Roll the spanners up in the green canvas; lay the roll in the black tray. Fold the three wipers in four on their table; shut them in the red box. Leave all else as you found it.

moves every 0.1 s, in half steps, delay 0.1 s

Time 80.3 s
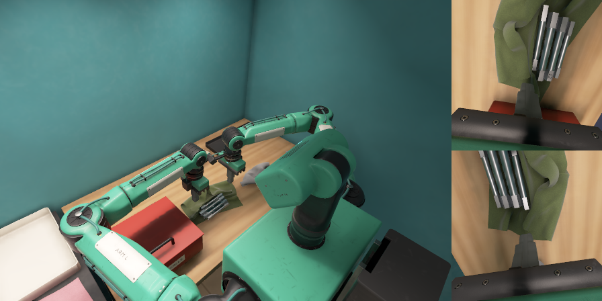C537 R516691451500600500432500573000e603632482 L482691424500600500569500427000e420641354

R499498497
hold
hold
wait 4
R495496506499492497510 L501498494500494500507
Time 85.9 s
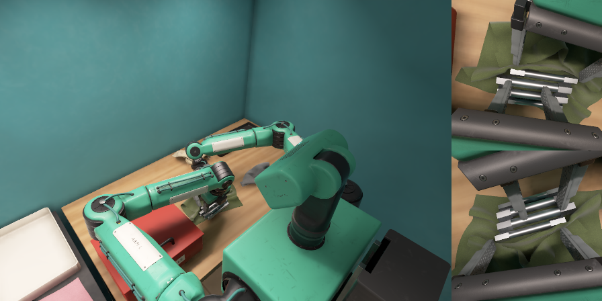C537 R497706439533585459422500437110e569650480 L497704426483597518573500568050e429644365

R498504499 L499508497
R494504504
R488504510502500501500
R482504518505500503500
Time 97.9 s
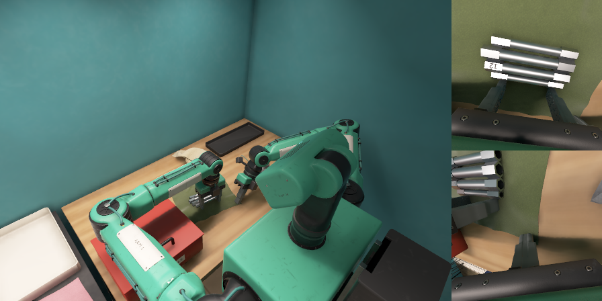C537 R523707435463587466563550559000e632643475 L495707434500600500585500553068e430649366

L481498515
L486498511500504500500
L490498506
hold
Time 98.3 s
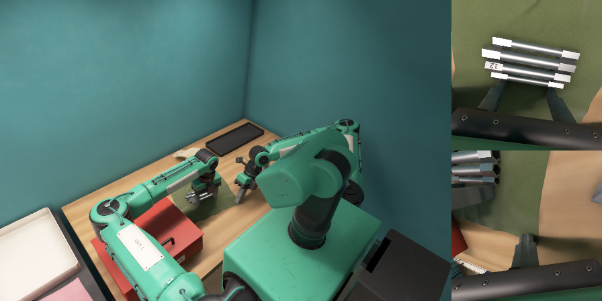C537 R523707435463587466563550559000e632643475 L492707437500600500586500550068e431649367

L498498499
hold
hold
hold
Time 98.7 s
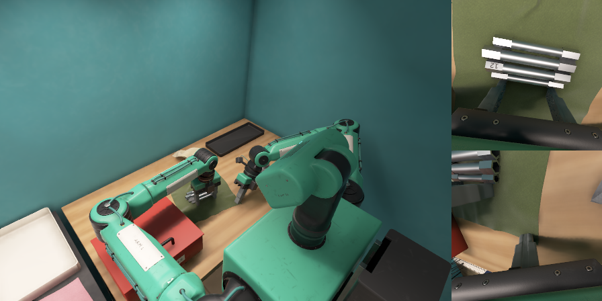C537 R523707435463587466563550559000e632643475 L492707437500600500586500550068e431649367

hold
hold
hold
hold
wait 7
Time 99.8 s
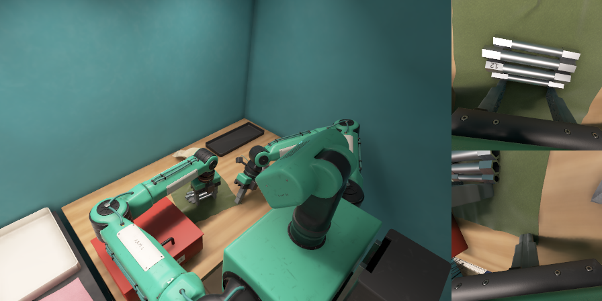C537 R523707435463587466563550559000e632643475 L492707437500600500586500550068e430649367

hold
hold
hold
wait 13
R503494499502502496508 L502484496502508501500
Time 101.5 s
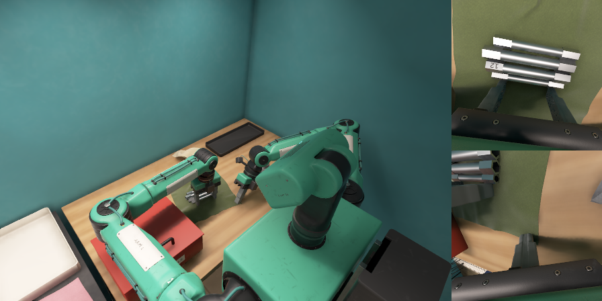C537 R523707435463587466563550559000e632643475 L492707437500600500586500550068e431649367

R506482501504504491516 L503468495502518501500
R509466504507508486500 L503458495500528500500
R512454508511510483506 L501458494500536500504
R514454512511512483500 L500470496500538500500
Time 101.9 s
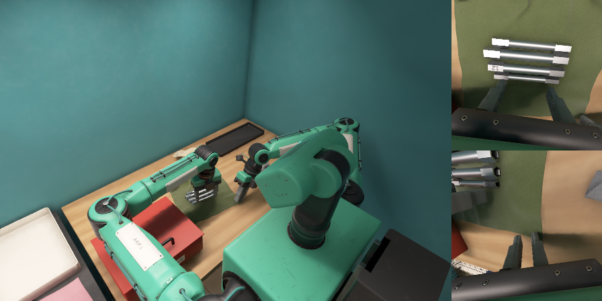C537 R525702436469590471569543558022e630640476 L492701437500600500593500536071e430645366

R516462512511512483504e487470503 L502488496500538500503e502490501
R519468516511512483500 L501498498500538500500
R522470515511514483503 L498498499500540500500
R522476513511512483500 L497498501500540500500
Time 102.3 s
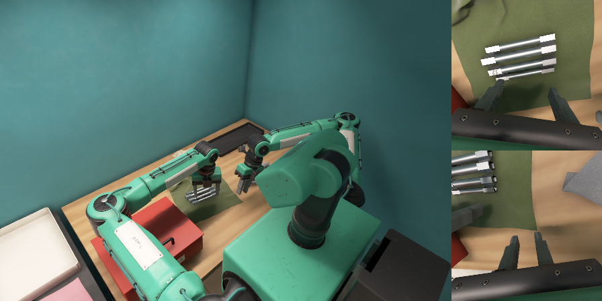C537 R529694440478596480579529554029e629635476 L492698437500600500600500508075e430644366

R521482512510510485500 L496498503500540500504
R515490510507508490500 L496498505500540500500
R510494507505504494500 L496498505500538500503
L496498505502538501500
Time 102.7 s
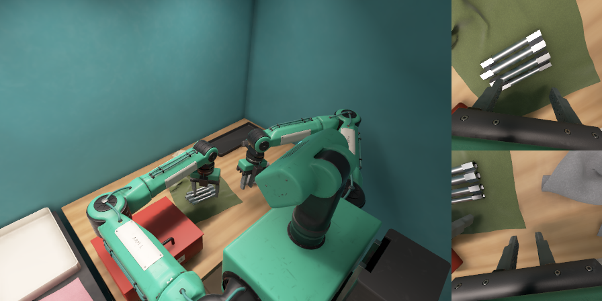C537 R532691443486598487585519550029e628633476 L491698438500600500597499478082e430644367

R501498498501500498500 L495498506502538501500
R502498496 L494498508500540500500e503494504
L494498508500540500505
L493498510500538500500
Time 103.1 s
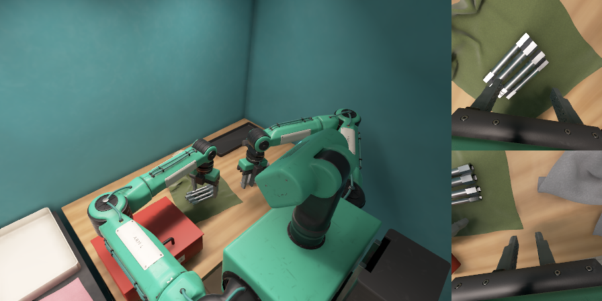C537 R533691443487598488585517550029e628633476 L490698440500600500587500450088e431643367

L492498512500538500500
L488498514500538500500
L488498516502538501504
L490498515502536501500
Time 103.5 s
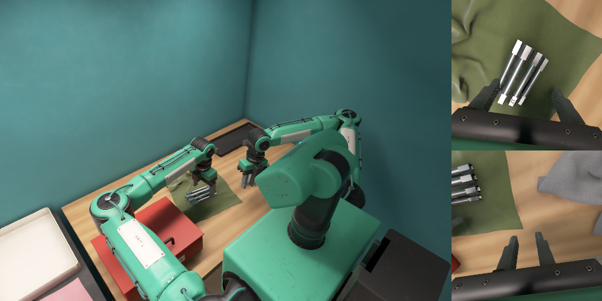C537 R533691443487598488585517550029e628633476 L488698443501600499569499428092e432644369

L491498513500532500500
L493498510500522500500
L495500506502514501500
L496510503502508501500
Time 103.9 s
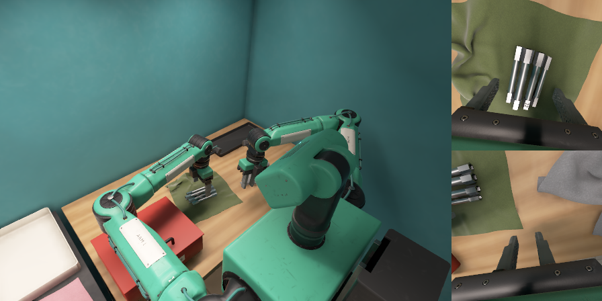C537 R533691443487598488585517550029e628633476 L486698447501600500552499415091e433644370

L498522499
L499532497
L500536496e502518501
L500530496e502514501
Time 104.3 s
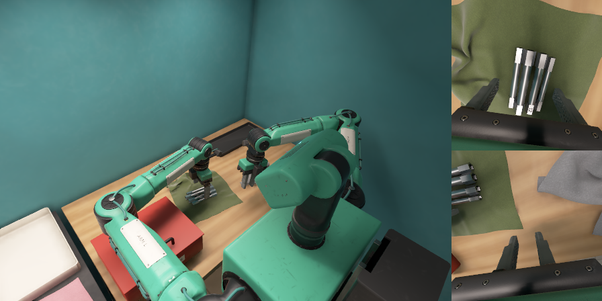C537 R533691443487598488585517550029e628632476 L486704447500600500550500414091e433647369

L499520497e502510501
L499512497e502508501
L501502498
hold
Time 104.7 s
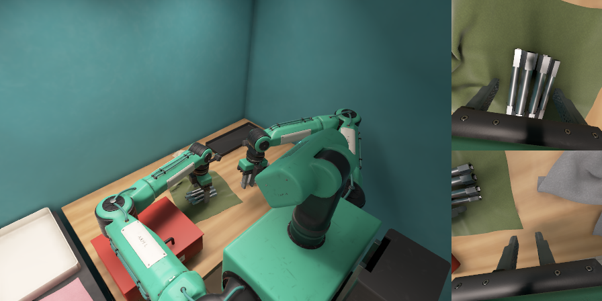C537 R533691443487598488585517550029e628632476 L486708447500600500550500414091e433648369

L502498496500500500494
hold
L499498497
L499498497500500500496
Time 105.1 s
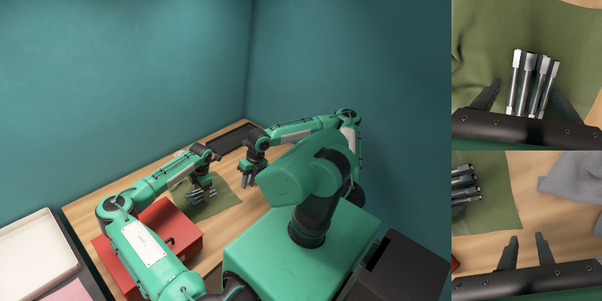C537 R533691443487598488585517550029e628632476 L486708447500600500550500414085e433648369

hold
hold
L501498498500500500494
hold
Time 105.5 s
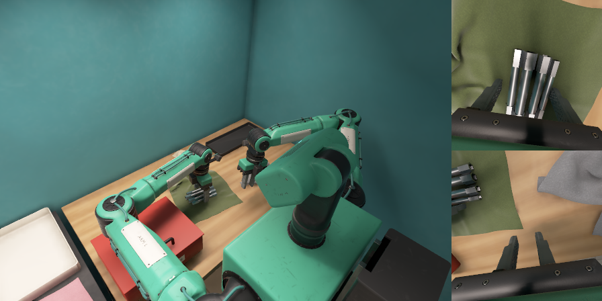C537 R533691443487598488585517550029e628632476 L486708447500600500550500414075e434648370

L499498497500500500495
hold
L499498497500500500495
L502498496
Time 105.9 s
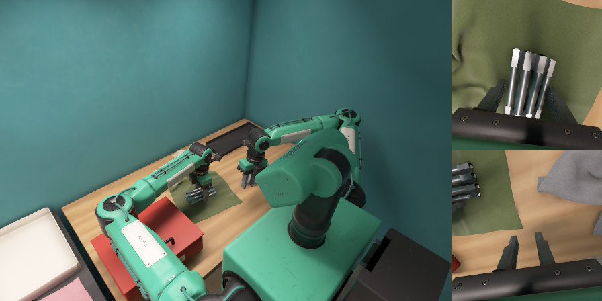C537 R533691443487598488585517550029e628632476 L486708447500600500550500414065e434648370

L504498493500500500495
L504498493
L502498492502500501495
L502498492
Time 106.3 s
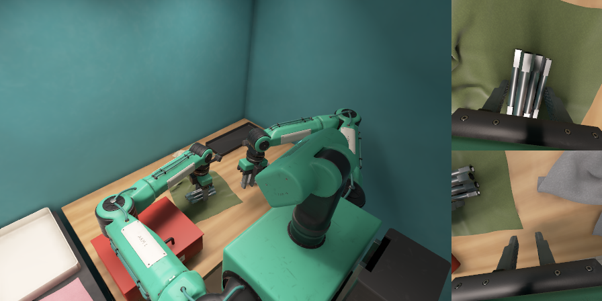C537 R533691443487598488585517550029e628632476 L487708446500600499550500414056e433648369

L504498493500500500495
L504498493
L504498493501500498495
hold
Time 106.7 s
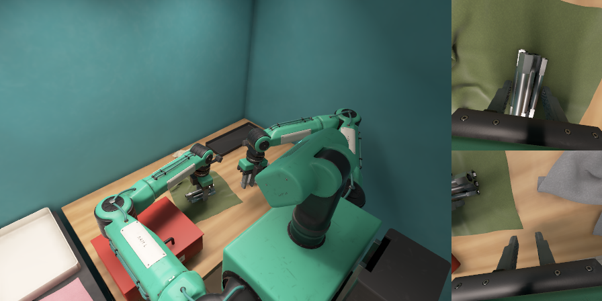C537 R533691443487598488585517550029e628632476 L487708445500600500550500414046e433648369

R499498497 L503498495500500500500
L503498495
hold
hold
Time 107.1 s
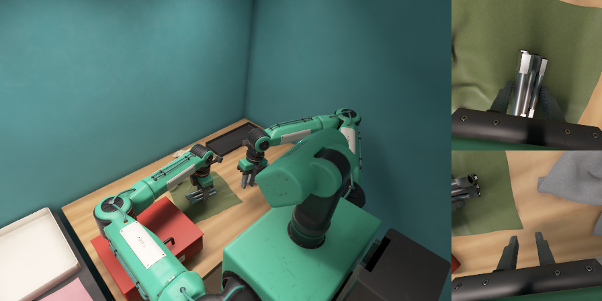C537 R533691443487598488585517550029e628632476 L487708445500600500550500414046e433648369

hold
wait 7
L499498497500500500505
hold
L501498498500500500505
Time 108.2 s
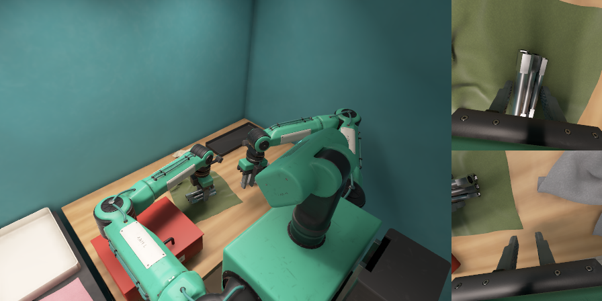C537 R533691443487598488585517550029e628632476 L487708445500600500550500414051e433648369

hold
L502498496500500500505
hold
L499498497500500500505
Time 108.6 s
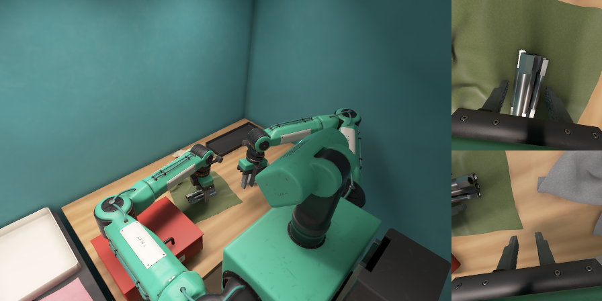C537 R533691443487598488585517550029e628632476 L488708445500600500550500414061e433648369

hold
L499492497
L502468496
L502446496
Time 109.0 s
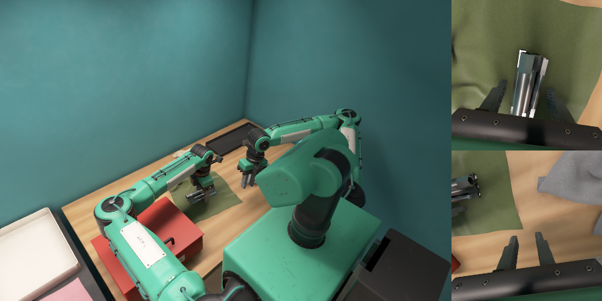C537 R533691443487598488585517550029e628632476 L487707445500600499550499414066e433647369

L500434496502494501500
Re496500500 L498438495500486500494e498466499
L498454486500478500500e495474496
L498470477500468500500e488486488
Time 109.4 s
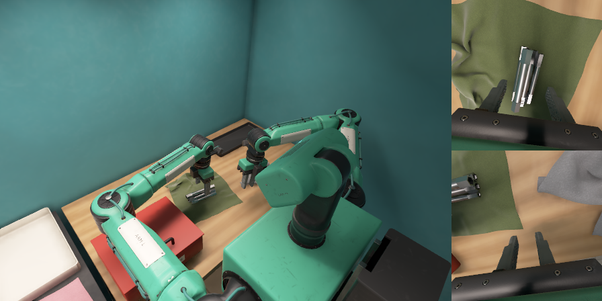C537 R533691443487598488585517550029e628632476 L487694444500600500556500417060e432641368

L498478468501464498495e484492483
L497480461500464500500e478490476
L499484453500464500495e480490477
L498486450500464500500
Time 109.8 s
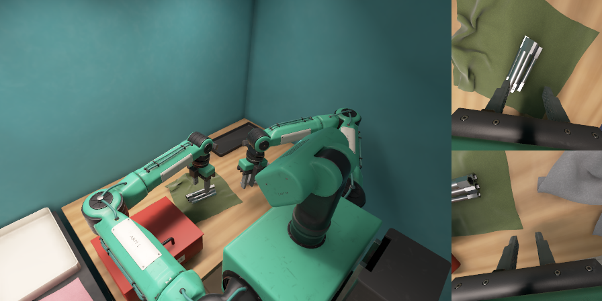C537 R533691443487598488585517550029e628632476 L487689437500600500576500435050e427638363

L498490450498464499495
L499488453500464500500
L501494456500464500496
L502496461500464500494
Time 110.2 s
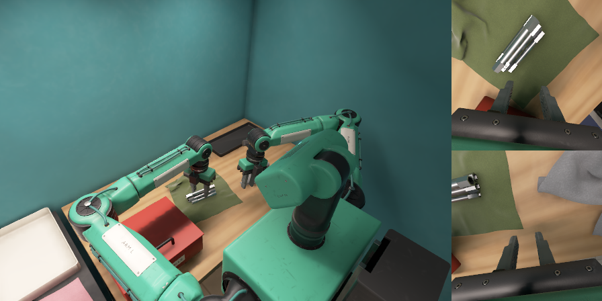C537 R533691443487598488585517550029e628632476 L486688427500600501591500458041e423637358

L502498468498464499500
L504500473498464499500
R496500494504500497500 L503502477500464500500
R491504487504500495503 L503504477501464498497
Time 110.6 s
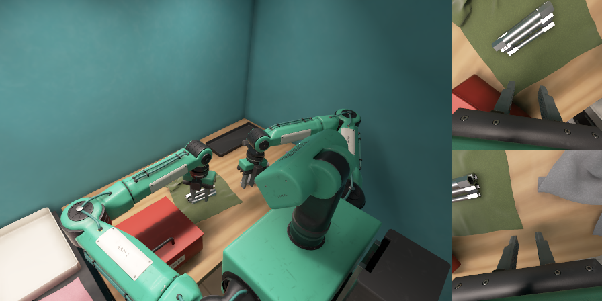C537 R533691443487598488585517550029e627632476 L487688421500600500599500484039e421637355

R486506480505500494500 L503504477501464498500
R483508476509500491500 L503506477500464500500e494496490
R483508476511500492500 L503510479500464500500
R483506476509500491500 L505512480500464500497
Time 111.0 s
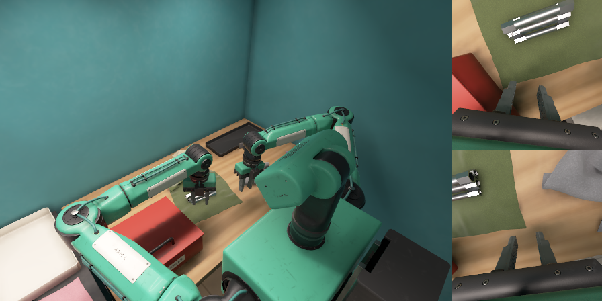C537 R530693439493600493586509551032e617630479 L487689416500600500599500512036e419637352

R484506479508500493500 L504514482500464500500
R486506482508500493500 L503514484500464500500
R490504484505500494500 L504514487500468500500
R495502488 L504514491500472500500
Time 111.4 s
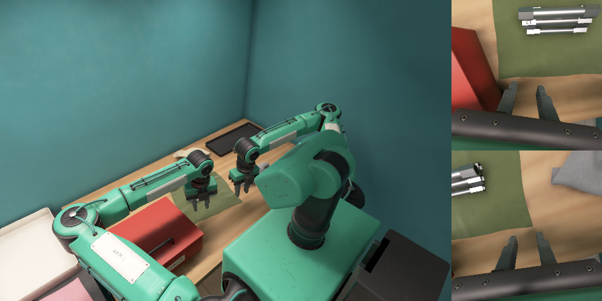C537 R527694436498600499586502551032e608628481 L488692414500600500594500535033e418638352

R496500494 L504510493501480498500
L503506495501486498500
L502502496
L502500496500498500500
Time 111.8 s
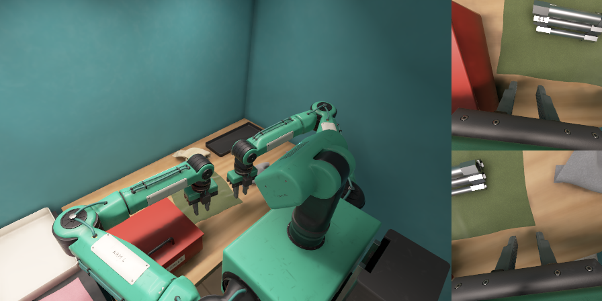C537 R526695435500600499586501551032e605628481 L489695412500600500586500550033e418640351

hold
hold
R499508497 L499510497
R497520496 L498522499
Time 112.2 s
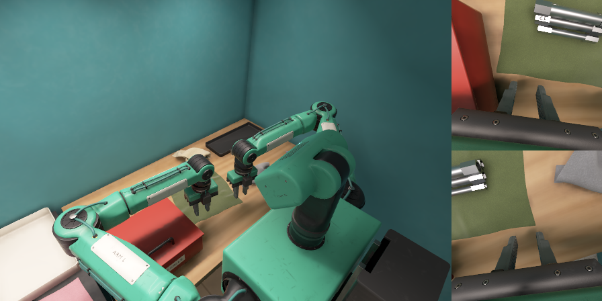C537 R526695435500600499586501551032e605628481 L489696412500600500586500550033e418640351

R495534497e483512503 L496536498
R495542497e483514503 L496542498
R495542497 L497544496
R495536497 L498538499
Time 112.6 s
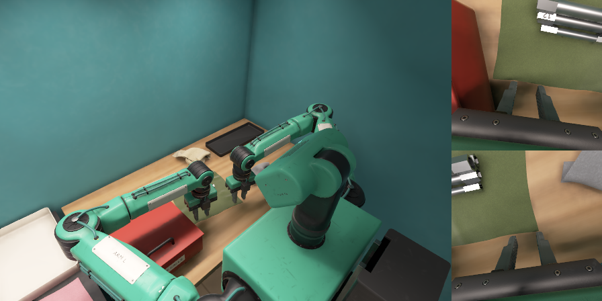C537 R525704435500600499586500551032e602632482 L488704412500600500586500550033e418645351

R496526498 L498528499
R499518497 L499518497
R499508497 L499508497
R499504497503500499495 L499504497500500500494
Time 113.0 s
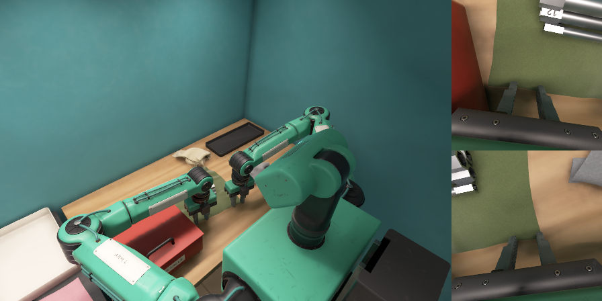C537 R524708435500600500586501551032e601634482 L488708413500600501586500550033e418648351

R497504496 L501504498
R495504496500500500494
R495504496498500499494 L503504499500500500494
R495504496 L504504500
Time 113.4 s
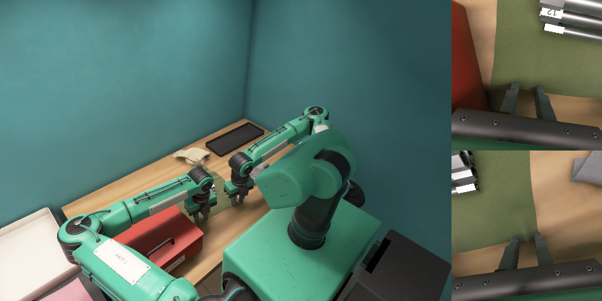C537 R523708434500600500586500551021e600634482 L488708413500600500586500550021e418648351

R496504494500500500494 L504504500500500500494
R496504494 L504504500
R495504496500500500495 L503504499500500500495
R494504495 L504504500
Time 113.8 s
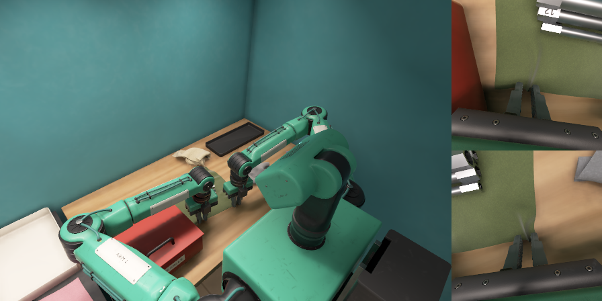C537 R522708434499600500586500551010e598634482 L489708413500600500586500550011e419648352

R495502496498500499497 L503504499500500500497
R496502494 L503504499
L503502499498500499497
hold
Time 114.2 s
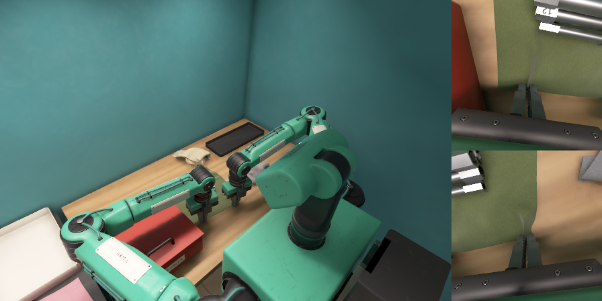C537 R521708433500600500586500551005e597634482 L490708413500600500586500550002e419648353

L499504497501500498505
R499504497500500500497 L499504497501500498497
L499504497500500500500
hold
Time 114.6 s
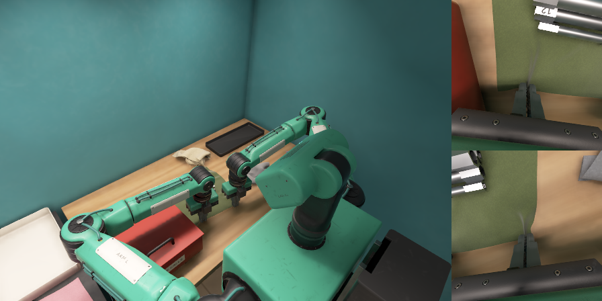C537 R521708433500600500586500551002e597634482 L490708413500600500586500550002e419648352

hold
hold
R501504498501500498504
L499504497500500500504
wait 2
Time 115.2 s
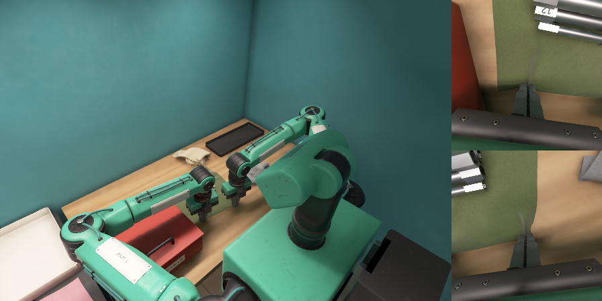C537 R521708433500600500586500551002e597634482 L490708413500600501586500550002e419648352

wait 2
R504498493 L503498495
R506494487 L505492489
R510490480 L510488480
R514488476 L512488475e497486496
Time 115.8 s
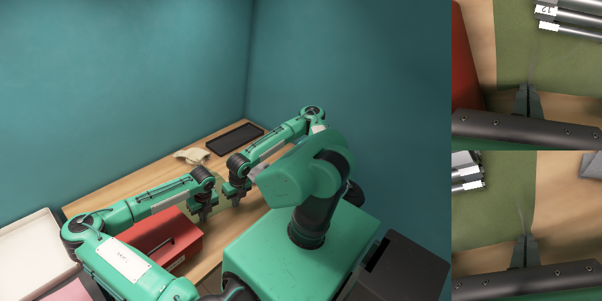C537 R522707432500600500586500551002e597633482 L490708412500600500586500550002e419647352

R515490474 L515492474e497492496
R515496474 L516496472e499502497
R514500471 L516498472e497500496
R517500470 L517498470e497502496
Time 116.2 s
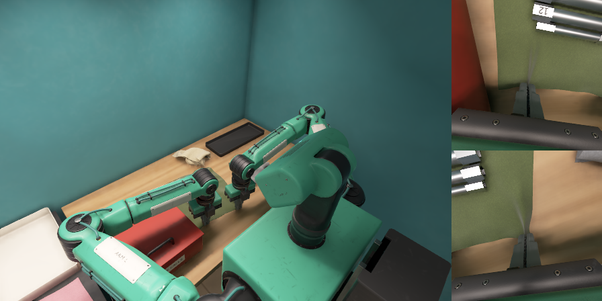C537 R525706426500600500586500551002e596633482 L493706407500600500586500550002e418646351

R516496472 L516498472e497504496
R515498474 L515500474e497506496
R510498480 L511500481e500500500
R507498486 L506498487498500499500
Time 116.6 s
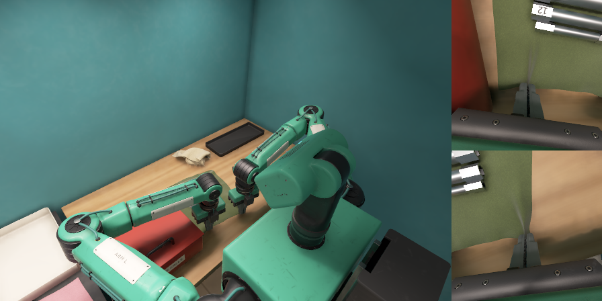C537 R528706421500600500586500551002e594633482 L496706401500600500586500550002e418646351

R500492496496500498500 L502492496496500498500
R496486505493500496500 L496486505494500495500
R490476515487500494500 L491476513490500493500
R488470521486500493500 L488470521487500491500
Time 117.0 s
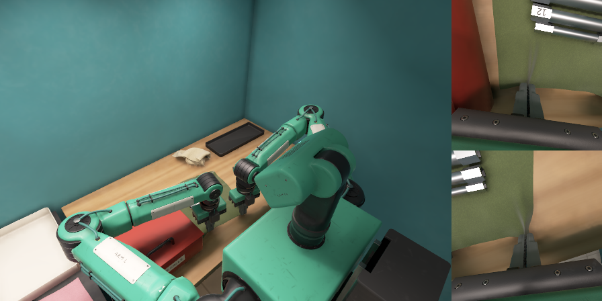C537 R528705421502600497586500551002e595632482 L496705401502600498586500550002e418646351

R487464522485500490500 L487464522485500490500
R485464522485500490500 L485464522485500490500
R485466522485500490500e501490498 L485468522485500490500
R487470522485500490500e501488498 L485470522485500490500
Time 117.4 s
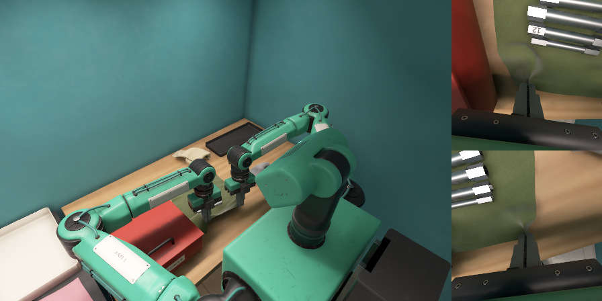C537 R525697427509598484586500551002e599630482 L493697407509598485586500550002e419644353

R486476524485500490500e494498499 L484474523484500492500
R483480525485500490500 L483478525484500492500
R482482527485500490500 L482482527485500490500
R482484527485500490500 L482486527485500490500
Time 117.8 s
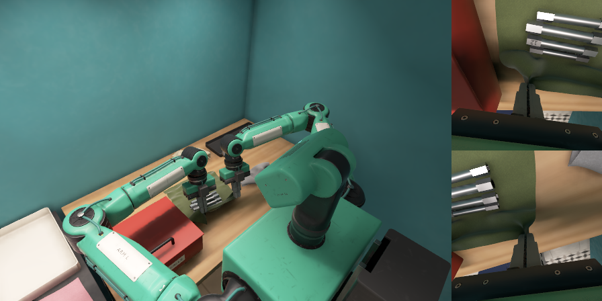C537 R522692433516595472586500551002e598630482 L490692413516595473586500551002e422643356

R482488527487500491500 L482488527487500491500
R482492527487500491500 L482492527487500491500
R481498529485500490500 L482500527485500490500e519494525
R481504529485500490500e483512503 L481506529485500490500e523482527
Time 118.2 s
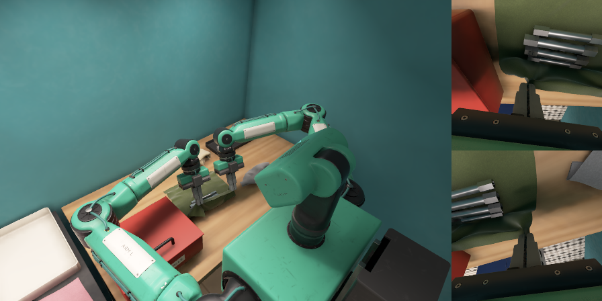C537 R518690439522590462586500551002e594632482 L486690420523590462586500551002e425643361

R481512529485500490500e470514501 L481510531487500491500e526480528
R481514529487500491500 L481512529487500491500e529486532
R482518527487500491500 L481518526485500490500e531502533
R483520525485500490500 L481520524485500490500e532510534
